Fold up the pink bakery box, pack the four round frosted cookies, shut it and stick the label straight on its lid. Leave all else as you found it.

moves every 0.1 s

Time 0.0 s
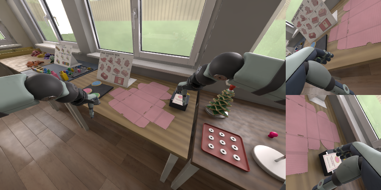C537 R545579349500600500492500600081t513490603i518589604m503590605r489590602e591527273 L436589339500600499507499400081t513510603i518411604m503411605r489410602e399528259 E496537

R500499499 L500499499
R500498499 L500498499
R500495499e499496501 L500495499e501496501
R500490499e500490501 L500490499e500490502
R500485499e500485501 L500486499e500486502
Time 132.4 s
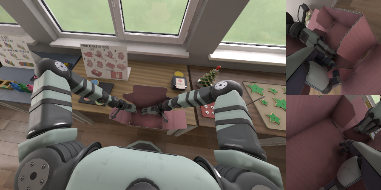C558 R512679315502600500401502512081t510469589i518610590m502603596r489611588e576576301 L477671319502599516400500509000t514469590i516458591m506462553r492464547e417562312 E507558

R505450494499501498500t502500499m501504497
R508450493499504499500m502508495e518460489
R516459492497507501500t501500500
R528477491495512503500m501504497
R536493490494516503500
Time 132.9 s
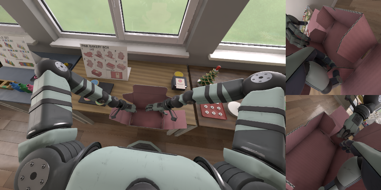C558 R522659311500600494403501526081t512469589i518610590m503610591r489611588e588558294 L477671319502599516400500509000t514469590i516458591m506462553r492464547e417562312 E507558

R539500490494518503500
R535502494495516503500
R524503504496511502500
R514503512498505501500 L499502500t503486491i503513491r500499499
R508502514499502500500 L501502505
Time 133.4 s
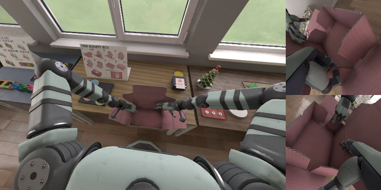C558 R535660313494599488411500545081t512469589i518610590m503611591r489611588e600559286 L477671320502599516400500509000t514469590i516458591m506462553r492464547e416562313 E507558

R506500514 L504502511
R507500517 L506503519
R509500522 L509504523
R510500524 L509504525
R510499523 L509504525
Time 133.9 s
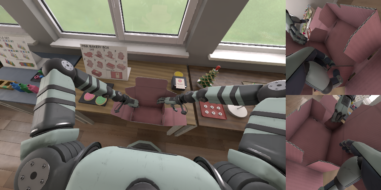C558 R540660324494599488411501545081t512469589i518610590m503611591r491611588e598559288 L482670330502599516400501509000t516470590i516458591m506462552r492464547e421562315 E507558

R509499523 L508504525
R508499522r498500500e498507503 L507505524
R508499519e498507503 L506505521
R507500515 L505505517
R505500512 L504506513
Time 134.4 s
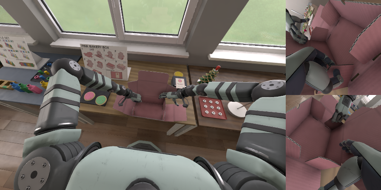C558 R544660334495599488411501545081t512469589i518610590m503611591r491611588e596561290 L486670340502599516400500509000t516470590i516458591m506462552r492464547e427564317 E507558

R503499508500501500500r497500500 L502506509t500486493i503514490
R501499504
R500500501
L498506500
Rr497500500
R497499497500499502500 L498507500
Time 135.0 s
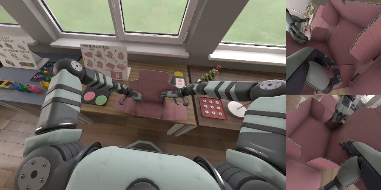C558 R544660336494599488411500545081t512469589i518610590m503611591r489611588e596562290 L487670343502599516400500509000t516470590i516458591m506462552r492464547e428564317 E507558

R489495489502494505500 L498509498
R481491480503489508500 L498511497
R477489476503486510500r501500500 L498513497
R477489476503486510500r502500500 L498514497
R477490478503486510500 L497515498
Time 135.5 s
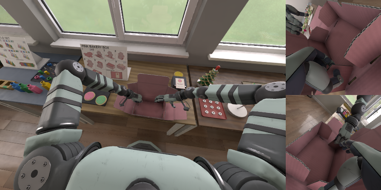C558 R533655325480598491404483524081t512469589i518610590m503611591r489611588e598562289 L488672341502599517400501509000t516470590i516458592m506462551r492464547e428566318 E507558

R480491481502488509500 L496515500
R488495489501493506500
L495512503
R499501501500500500500
hold
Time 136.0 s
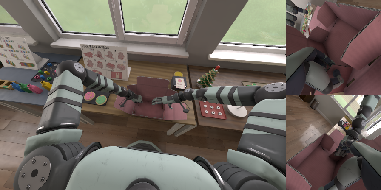C558 R529653321474596491404476515081t512469589i518610590m503611591r489611588e599562289 L488673340502598517400500509000t516471590i516458592m506462550r492464547e429566318 E507558

R499500501
hold
hold
R498500502
R497501503
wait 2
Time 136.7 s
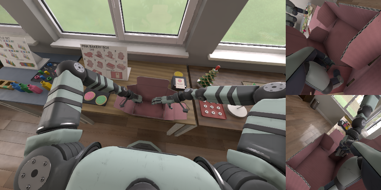C558 R529653322474596491404476515081t512469589i518610590m503611591r489611588e598562289 L488673340502598517400500509000t516471590i516458592m506462550r492464547e429566318 E507558

hold
Rt503502501
Rt525518509i501503498m500502500r500501500
Rt549545506i503507495m500508500r499504499
Rt553573491i504507494m500515497r498506497
Rt527588471i503506495m500514496r497506497
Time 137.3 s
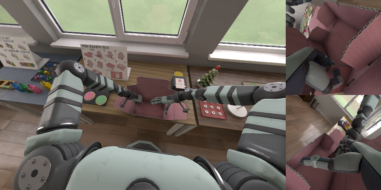C558 R529653322474596491404476515081t569522591i521617585m503623589r488616586e598562289 L488673340502598517400500509000t516471590i516458592m506462550r492464547e429566318 E507558

Rt491579465i502504496m500507498r497506496
Rt476550477
Rm500501499r499503498
Rt487507500
R503507500501500502500
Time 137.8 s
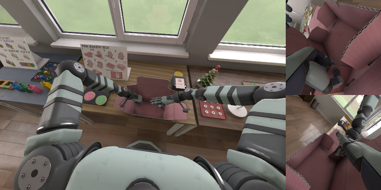C558 R529653322474596491404476515025t549587562i522620582m503628586r485622582e598562289 L488673340502598517400500509000t516471590i516458592m506462550r492464547e429566318 E507558

R511520499503501506500
R518531499504501509500r500501499
R520535499505501510500t501500500
R517533499504501509500t501500500
R511529499503501506500
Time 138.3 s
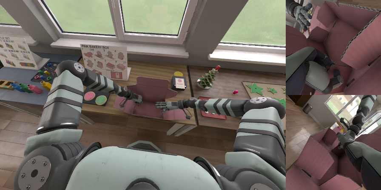C558 R537669321459591498410460515025t548587562i522620582m503629586r485623581e602578286 L488673340502598517400500509000t516471590i516458592m506462550r492464547e428566318 E507558

R505524499502501503500
R501518500t499500500
R498512503
R496507507500500500500
R496505509t499500501
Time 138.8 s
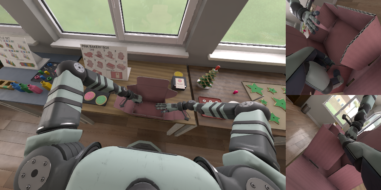C557 R538676323457590500411457515024t546588561i522620582m503629586r485623581e600587286 L488673340502598517400500509000t516471590i516458592m506462550r492464547e429566319 E507558

R496505510t499500502
R497506509498499500500
R498506506495498500500t501499502
R497507502493497501500
R496507500491496501500
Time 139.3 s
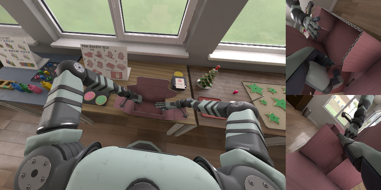C558 R536678325456589491411457515024t546588562i522620582m503629586r485623581e596591288 L488673340502598517400500509000t516471590i516458592m506462550r492464547e429566318 E507558

R497506498491496501500t503498501
Rt502498502
R499504499t502498502r500499500
Rt500499502
Rt502498502r500500499
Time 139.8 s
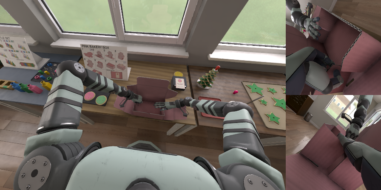C557 R536678325455588485411457515024t545588562i522620582m503629586r485622581e594594289 L488673340502598517400500509000t516471590i516458592m506462550r492464547e429567319 E507558

Rr500500501 Lt501487494i503512492m499500502
Rr500500501 Lt500494498i501505497m500500501
Rt503498501 Lt500501500i500500501
Rr500498502 Li500499500m500500501
Rt504497501r500497503 Lt500501500i500498501
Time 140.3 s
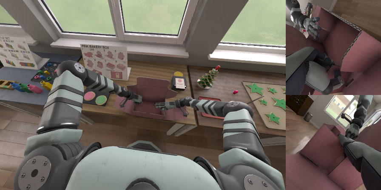C558 R536678325455588485411457515024t545588562i522620582m503629586r486620585e594593289 L488673340502599517400500510000t516473590i516458592m507462548r492464547e429567318 E507558

Rr500501498 Lm500500502
Rt503498502r499503495 Lt499501500i499496500r500500501
Rt504497502r499505494 Lt499506501i499492500m499501506r500501502
Rr499504494 Lt497508500i498487500m499501511r500502505
Rt503498502r500503494 Lt497510501m499501512r500502506
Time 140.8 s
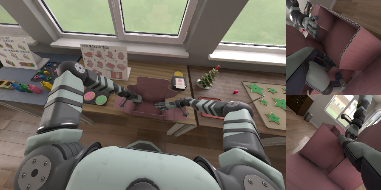C558 R536678325455588485411457515024t546587562i522620582m503629586r485620584e594593289 L487674340501599517400500509009t516478590i515450592m506463552r492465549e429567318 E507558

Rt506497502r500503495 Lt496509501m499500514r500502504
Rr500502495 Lt499503500m499500506r500501504
Rt501499501r500502495 L500497498t500498500m499500502
Rt500499502r500499498 L499481496t501495500e492486497
Rt500499501r500500497 L495462494499500499500m500500499
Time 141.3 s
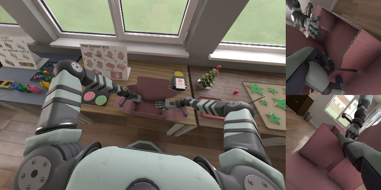C558 R536678324455588485411457515025t548586563i522620582m503629586r485622580e595592288 L486670339502599516400501509016t514482591i514443592m505464563r492467555e427566316 E507558

Rt500499501 L483458495497502498500
L468466496495503497500t500498500
Rt501499501r500501500 L458474499493503495500
Rt502498501 L452479501492504495500t500498500
Rr500500501 L451481501492504495500t500498500
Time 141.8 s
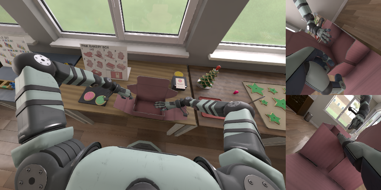C558 R536678324455588485411457515025t546587562i522620582m503629586r485623578e595593288 L467654338510599505401509514013t514479591i514443592m505464562r492466555e412553308 E507558

Rt503498501r500500502 L453482501492504495500
Rt505498501 L468488500494503497500
Rr500499502
L500500499500500500500
Rt499499502r500499501 L502500499
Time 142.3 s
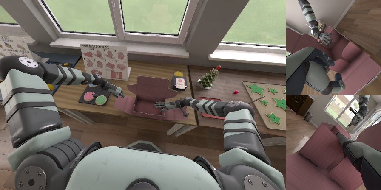C558 R536678324455588485411457515025t549586562i522620582m503629586r485622581e595593288 L456650338514599498402514517012t514478591i514443592m505464562r492466555e405552304 E507558

Rt498500502r500499502
Rt498500502r500499503 Li500499500
Rr500498503 Lt500506506i499491504m500498506r500500503
Rr500499501 Lt500522512i498472506m499485525r499498516
Rt501499502r500499501 Lt500540507i501460502m498454534r497471539
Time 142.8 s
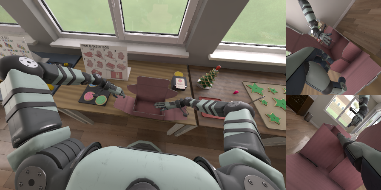C558 R536678324455588485411457515025t547587563i522620582m503629586r485620583e595593288 L456650338514599498402514517037t514491601i512425598m504457579r491467566e405552304 E507558

Rr500501499 Lt498544494i504459494m499435523r497439536
Rr500501499 Lt498533486i504476492m500440503r499427514
Lt498516489i503487493
Rt500499501r500501499 Lt500505495r501477490
Rr500501499 Lt501501498m500496498r500492495
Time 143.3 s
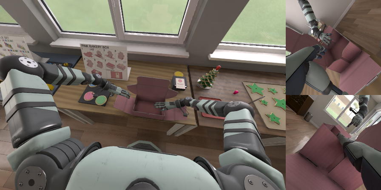C558 R536678324455588485411457515024t546587563i522620582m503629586r485622582e595593288 L456650338514599498402514517081t512531590i517391590m504390591r490391589e405552304 E507558

Rr500501499 L495501500
Rt500499501r500501498 L479504503500500501500
Rt502499501r500501498 L464507505
Rr500500499 L457509505500500502500
Rr500500501 L457509505
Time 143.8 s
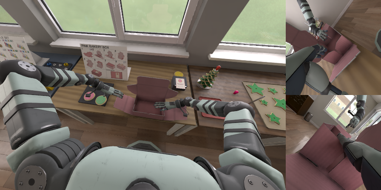C558 R536678324455588485411457515024t546587563i522620582m503629586r485623580e595593288 L440653341512599498402512517081t513531589i517390589m504389591r489389588e402554302 E507558

L458509505500500502500
Rt501499501r500499502 L461512505
L471521504500500498500
Rr500497503 L482528502499500496500
Rr500497503 L491527501499500495500
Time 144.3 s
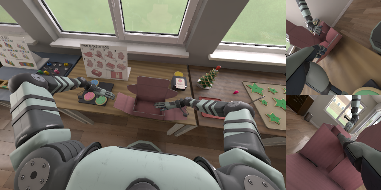C558 R536678324455588485411457515024t546587563i522620582m503629586r485621583e595593288 L425662343514599497402514517081t513531589i517390589m504389591r489389588e398567302 E507558

Rt502499501r500498501 L498520500500499496500
Rr500501498 L501510499500499498500
Rr500503497
Rt502499500r500503497
Rt502499501
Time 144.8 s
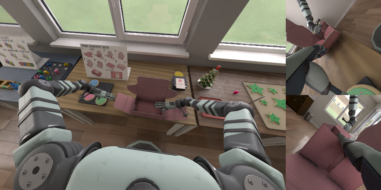C558 R536678324455588485411457515024t547587562i522620582m503629586r485622581e595593288 L424668343518598497403518516081t513531589i517390589m504389591r489389588e397575301 E507558

Rt501499501 L503501499
L509506497500500499500
Rt502499501 L516507496500500496500t500498502i500502502m500503502r500503502
Rt501499501 L520496496499500493500t500494505i500505505m500507505r500506505
Rr500499500 L521485496498500489500t500491508i500509508m500510508r500509507
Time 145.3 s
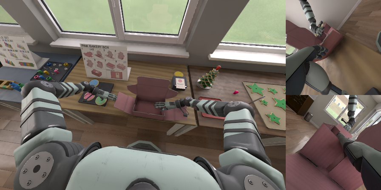C558 R536678324455588485411457515025t548587562i522620582m503629586r485622581e595593288 L431668342526597496405526516081t513527592i517393593m504394594r489393591e398577301 E507558

L520483496498500487500t500490508i500511508m500511508r500510508
Rt501499501 L518487495498500486500i500511507m500511507r500511508
Rt501499501r500500501 L517489496498500486500t500495503i500511507m500511506r500511507
Rr500499501 L518490496498500486500t500496502i500511506m500511504r500512505
Rr500499501 L521491496498500486500t500495503i500511505m500510503r500506503
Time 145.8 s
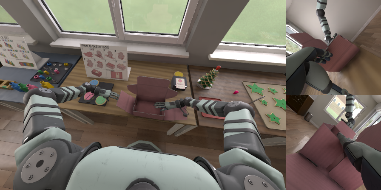C558 R536678324455588485411457515024t547587562i522620582m503629586r485621582e595593288 L442661340550586492415551514081t513517600i517410604m504411604r490410602e395584298 E507558

Rr500499501 L524493495498500486500t500494503i500506502m500503501r500505501
Rr500501499 L527495495498501488500t500493504m500503501r500505500
Rt500499501 L528496495498501490500t500494502i500502500r500504500
Rr500501500 L530497494499500492500t500495502
Rr500501500 L530498494499499494500t500495501
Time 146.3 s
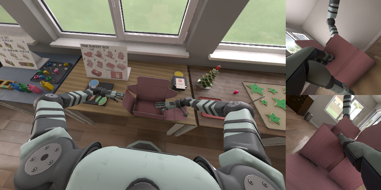C558 R536678324455588485411457515024t545588562i522620582m503629586r485622581e595593288 L457659337566575489426567512078t513508604i517419607m504416606r490415602e396593296 E507558

Rr500499501 L531498494499500496500t500495501i501496499
Rt500499502r500499501 L531499494499500496500t500488502i500501500m500503499
L530500494500500496500t500482503i500507501m500506500e507507503
L530502494t500503499i500494498m500499499e507505504
Rt502499501 L530502494500500500500i501492498m500497500
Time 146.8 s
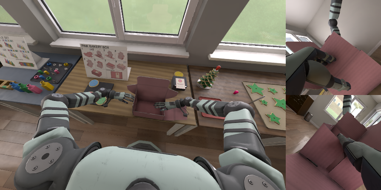C558 R536678324455588485411457515024t545588563i522620582m503629586r485622582e595593288 L473659334570570488431571511065t513498606i517422607m504419605r489415602e400595299 E507558

L530503494500500503500i501491498
Rt503498501 L531504494501500506500i500495498m499497500
L529504495502500509500t500498500m499503500r500502500
L520504496502500513500t500494500i500498498r500505500
L510504498502500515500
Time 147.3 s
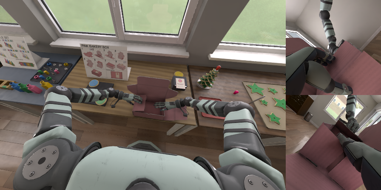C558 R536678324455588485411457515024t546587563i522620582m503629586r485622582e595593288 L486662332558581490420559513068t513501604i517421607m503420605r490418602e405589305 E507558

Rt501499501 L505503498503500516500r500504500
Rt502499501 L504503498503500515500i500496498
L503502499502500509500i500496498
Lt500498500i501492498m500501500
Lt500493501i501494499m500502500
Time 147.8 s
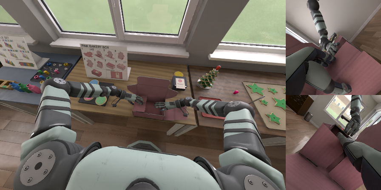C558 R536678324455588485411457515025t547587562i522620582m503629586r485622582e595593288 L486663332545589493412545515065t513498604i517421607m503422605r490421602e408580308 E507558

Rt501499501 Lt500489500i500497499m500504500
Rr500500499 Lt500501500i500494498m500501500
L501502499500500504500t500501500i500498499m500503500r500503500
L502505499501500509500i500502499
L503507499502500512500
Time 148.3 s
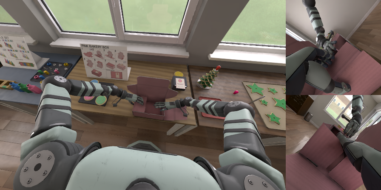C558 R536678324455588485411457515024t547587562i522620582m503629586r485621581e595593288 L487664332537593494409538515064t513497605i517418605m503423605r490423602e409578309 E507558

Rr499501499 L503508499502500513500i500504500
Rr499502499 L501508499502499512500i500505500m500505501r500504500
L500508500502499511500i500505500m500501501r500505500
Rr500499502 L499508500502500511500i500505500e511495505
L499508500502500510500i500505500
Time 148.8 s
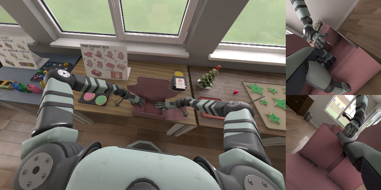C558 R536678324455588485411457515025t548587562i522620582m503629586r484623581e595593288 L486668332517598497403517516060t513497605i517425605m503425605r490428602e415573313 E507558

Rt500499502r501497503 L499508500501500508500i500507500r500504500
Rr501497503 L499507500501500506500t500495500i500502500m500502500r500502500
L498506500501500505500t500492500i500502500
Rt501499502r500501498 L498506500500500505500t500492500i500502500m500504500r500501500
Rr500502497 L499506500500500504500t500493500i500504500m500504500
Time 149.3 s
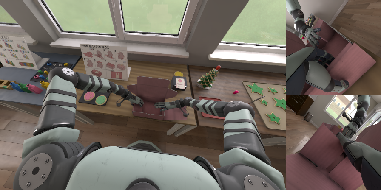C558 R536678324455588485411457515025t548587562i522620582m503629586r485620583e595593288 L485672333507600498402507516048t513490605i517430605m503428605r490431602e419572314 E507558

L499507500501500504500t500494500i500505500m500505500
Rr500501499 L498507500501500504500t500495499i500505500m500505499r500501500
Rt499499502 L498506500t500495499i500504500m500505499
L497506500500500502500t500495499i500504500m500505500
L497506500500500502500t500496500i500504500r500501500
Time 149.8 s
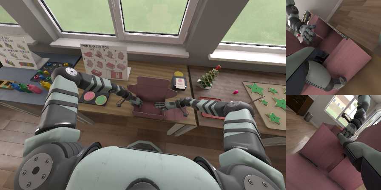C558 R536678324455588485411457515024t546587563i522620582m503629586r485622581e595593288 L484674333502600499401502516035t513483604i517436605m503435605r490432602e421572315 E507558

L496505500500500502500t500496500m500503500
Rr500500501 L495504500t500496500i500504500m500503500
L496502500t500495499i500504500m500504500r500501500
L496500500500500498500t500494499i500505500m500504500
Rr500500499 L497498500500500497500t500493499i500505500m500504500r500501500
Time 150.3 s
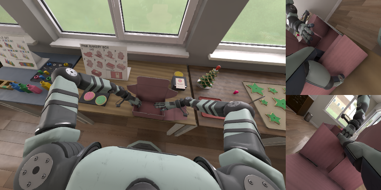C558 R536678324455588485411457515024t546587563i522620582m503629586r485622582e595593288 L482676333502600499401502516022t513475603i517441605m503440605r490433602e420573315 E507558

L497497500500500497500t500493499i500506499m500505499r500502500
L498497500500500497500t500493498i500507498m500505499
Rr500501498 L498497500499500497500t500493498i500508498m500505499r500502500
L499497500499500497500t501493498i500508498m500505499r500502500
Lt501493498r500502500
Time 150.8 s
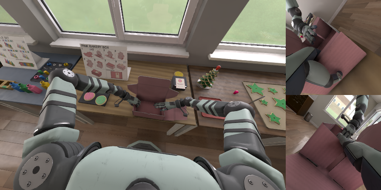C558 R536678324455588485411457515025t547587563i522620582m503629586r485620584e595592288 L481675333507600498402507516009t513469602i517448604m503447604r490436602e418573314 E507558

Lt501492498i500507499m500504500r500502500
Rr500503496 Lt501491497m501503499r500503500
L501499499t501490496i500507498m501504499
Rr500503495 Lt501488496i500508498m500504499r500503499
Rr499503495 Lt501487495i500508497m500504499r500503499
Rr499503495 L501502499501500502500t501486495i499509497m500505499
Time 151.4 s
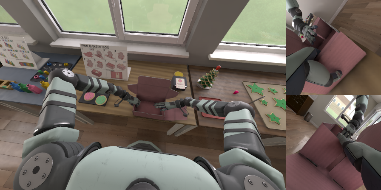C558 R536678324455588485411457515025t547587563i522620582m503629586r485621583e595593288 L481675333507600499402507516005t513467602i518450604m503450604r490441601e418573314 E507558

Rt499499501r499502495 L501508499501500504500t502485494i499510496r500502500
Rr499503494 L501512499501500504500t501488496i499508498
Rt499500501r500503494 L500513499501500504500t501490497i500506498m500503499
Rt503499501r500501495 L498517499500500504500t501491497
Rr500500497 L496522500t500492498i500504499m500501500
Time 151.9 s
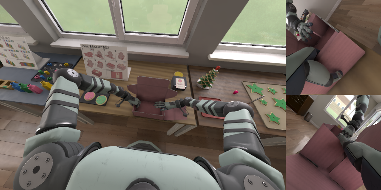C558 R536678325455588485411457515024t545588562i522620582m503629586r485624576e595593289 L482678334502600500401502516004t514468602i518452604m504451604r490442601e421574316 E507558

Rt502499501r500500499 L494524500t500493498
Rt502498501r500500501 L494524500
Rr500500502 L493520499t500494498i500503499
Rr500499503
L495515499
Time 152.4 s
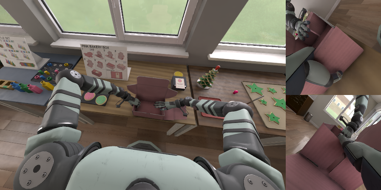C557 R536678325455588485411457515024t544588562i522620582m503629586r485624578e594594290 L481680335501600501401501516005t514469602i518451604m504451604r490442601e422576317 E507558

Rt505498501r500499502 L496506498t500494499
Rr500499502 L498504498
Rt504498501r500499502 L498504498
Rt501498502r500499502
Rt501498502r501499502
Rt503498502r501499502
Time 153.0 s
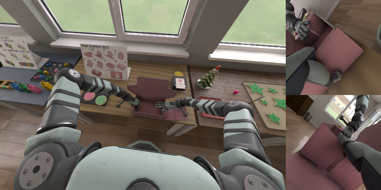C558 R536678324455588485411457515024t546587562i522620582m503629586r485622580e595593288 L481679334501600500401501516005t514469603i518451604m504450604r490442601e422574315 E507558

R500493497r500498502
R500475497r500498502
R504460499501500498500t499500500r500500501
R512458497502500496500t498501499r500501499e517459493
R522466496503501493500e519462487
